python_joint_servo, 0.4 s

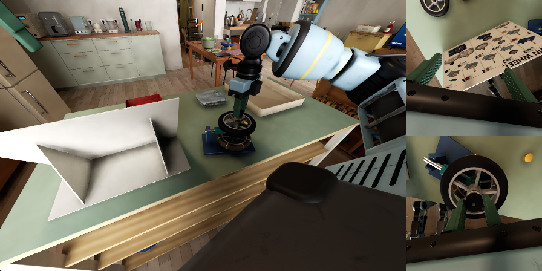R joints -36 109 84 108 102 -101 -154, 456 -393 165, -1 1 -100, 22 -98 -1, 30. L joints 156 -1 -100 26 -59 101 -18, 638 63 390, 18 -22 -96, -77 -64 0, 110. Torso joints 345. Base. Camera 202 -49 431, 59 -43 -68, -59 -81 0
right.servo_j([-0.636, 1.904, 1.459, 1.887, 1.782, -1.771, -2.696])
right.gripper.move(0.030)
left.servo_j([2.720, -0.011, -1.739, 0.452, -1.029, 1.757, -0.322])
left.gripper.move(0.110)
torso.move(0.345)
base.move(0.000, 0.000, 0.000)

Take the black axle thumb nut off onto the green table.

right.servo_j([-0.590, 1.922, 1.471, 1.858, 1.814, -1.819, -2.697])
right.gripper.move(0.001)
left.servo_j([2.720, -0.012, -1.739, 0.451, -1.029, 1.757, -0.322])
